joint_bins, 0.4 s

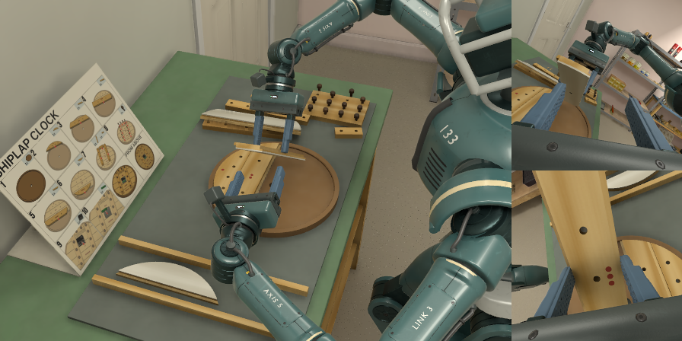R joints 106 45 -112 100 -46 48 -44, 469 -76 189, -1 68 -73, 98 -14 -14, 57. L joints 53 58 -56 102 -21 53 -64, 449 111 270, 0 -100 1, -94 0 35, 76. Torso joints 412. Base. Camera 244 915 1054, 19 -71 -68, -97 -24 -1

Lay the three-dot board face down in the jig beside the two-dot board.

153 90 91 128 77 139 170 110 128 128 128 128 128 128 128 175 127 128 128 128
